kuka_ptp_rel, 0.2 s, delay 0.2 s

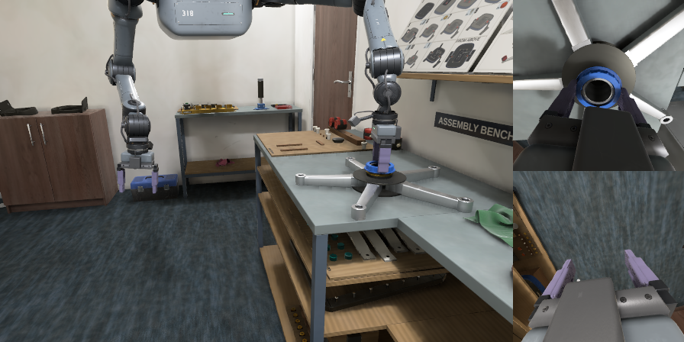R joints -42 12 -4 112 2 -68 21, 172 -295 -11, 4 -11 -99, -21 -97 10, 94. L joints 81 44 -130 73 -43 6 -173, 486 407 75, 0 0 -100, 89 -45 0, 76. Torso joints 542. Base. Camera 1268 -228 363, -91 29 -30, 31 95 -3

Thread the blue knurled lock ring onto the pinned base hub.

L: GRIP(87.8)
